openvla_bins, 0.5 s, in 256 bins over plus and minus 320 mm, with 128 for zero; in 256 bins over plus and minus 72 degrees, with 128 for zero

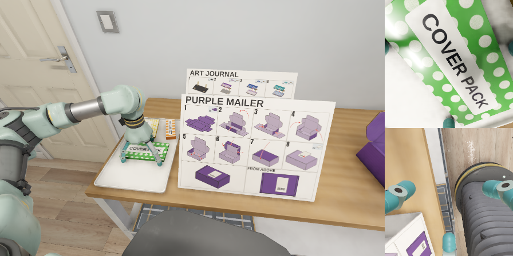R 461 179 295, 1 76 64, -70 47 -54, 85, tips 0 -51 147, 44 25 147, -44 26 146. L -184 98 598, 1 76 65, 12 -64 76, 142, tips 0 80 146, 70 -40 147, -69 -40 147. Base. Head 16 40. Camera 477, 0 -76 -64

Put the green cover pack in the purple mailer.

128 128 128 128 128 128 154 128 128 128 128 128 128 128 128 128 127 128 128 128 128 128 240 128 126 128 126 129 128 129 129 128 128 128 128 128 128
